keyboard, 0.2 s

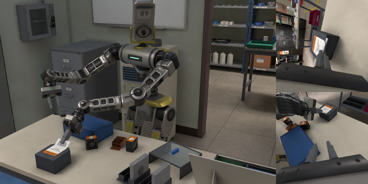R -475 622 1577, 31 68 -66, -90 -1 -43, 31. L -372 699 1309, -40 57 -72, 28 82 50, 0. Base. Camera 791, 0 32 95, 100 1 0

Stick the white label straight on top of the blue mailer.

L> r10
